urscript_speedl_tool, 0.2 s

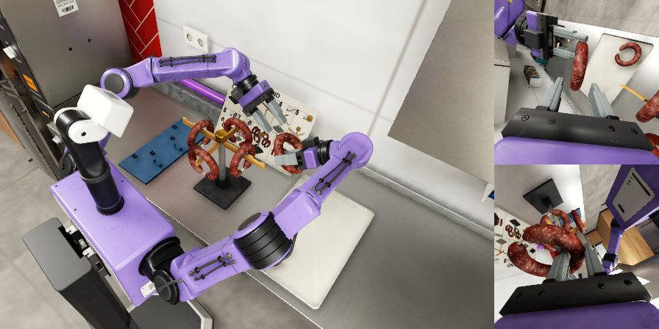R 128 705 651, -74 56 38, -61 -31 -73, 31. L 105 667 749, 60 61 -52, -62 77 19, 50. Base. Camera 1104, 3 75 66, 100 -4 0

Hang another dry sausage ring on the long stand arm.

speedl(in_tool([0.000, 0.000, 0.000, 0.00, 0.00, 0.00]), a=5) # right
rq_move(255) # right
speedl(in_tool([-0.003, 0.003, 0.063, 0.02, 0.07, -0.01]), a=5) # left
rq_move(120) # left
set_base([0.000, 0.000, 0.00])
